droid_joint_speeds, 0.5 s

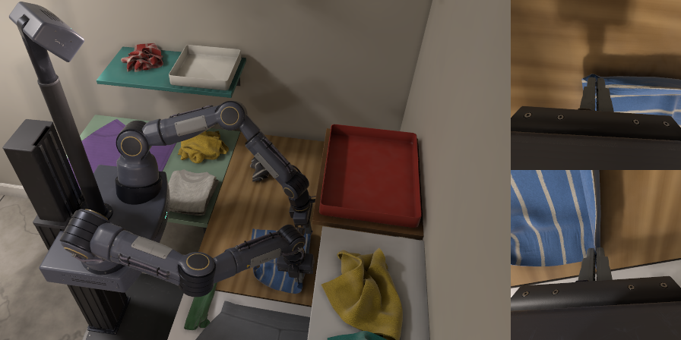R joints 12 90 57 53 -88 68 -44, 652 -51 803, 15 6 -99, 99 -5 14, 2. L joints 7 72 16 62 -53 43 29, 665 157 804, 24 -2 -97, -6 -100 0, 2. Torso joints 567. Base. Camera 681 -927 2154, -13 70 -70, 99 16 -2

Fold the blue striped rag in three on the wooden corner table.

[0.04, -0.31, -0.06, 0.58, -0.06, 0.04, 0.44, 0.96, -0.05, -0.42, -0.09, 0.56, -0.06, -0.19, 0.27, 0.96, 0.000, 0.000, 0.000, 0.000]
